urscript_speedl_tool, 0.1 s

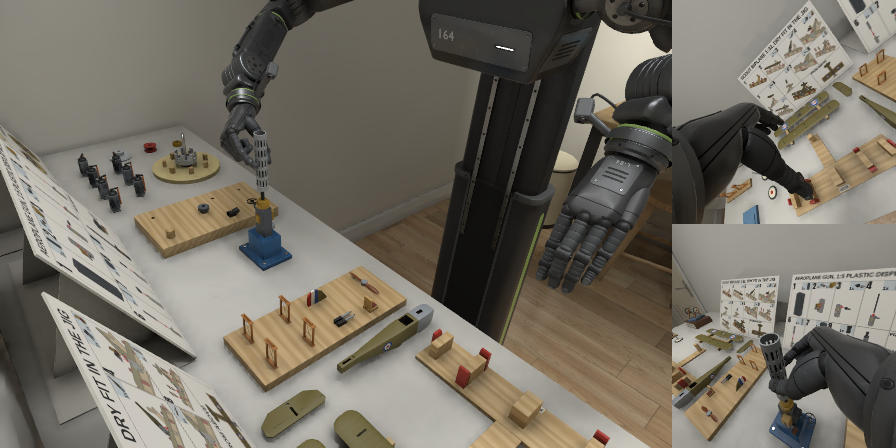R -121 377 780, 58 66 -48, -63 -1 -78, 9, tips 13 23 104, 13 53 105, 6 38 54, -9 35 48, -18 35 44. L 272 307 426, 0 100 0, 73 0 68, 81, tips 13 10 103, 18 -89 104, 3 -90 105, -11 -90 102, -24 -88 86. Base. Camera 1384, 2 54 84, 100 -4 0

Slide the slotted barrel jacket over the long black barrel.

speedl(in_tool([-0.030, 0.000, 0.025, 0.00, 0.00, 0.00]), a=5) # right
rq_move(255) # right
set_thumb([0.000, 0.000, 0.000]) # right
set_index([0.000, 0.000, 0.000]) # right
set_middle([0.000, 0.000, 0.000]) # right
set_ring([0.000, 0.000, 0.000]) # right
set_little([0.000, 0.000, 0.000]) # right
speedl(in_tool([0.000, 0.000, 0.000, 0.00, 0.00, 0.00]), a=5) # left
rq_move(0) # left
set_thumb([0.000, 0.000, 0.000]) # left
set_index([0.000, 0.000, 0.000]) # left
set_middle([0.000, 0.000, 0.000]) # left
set_ring([0.000, 0.000, 0.000]) # left
set_little([0.000, 0.000, 0.000]) # left
set_base([0.000, 0.000, 0.00])
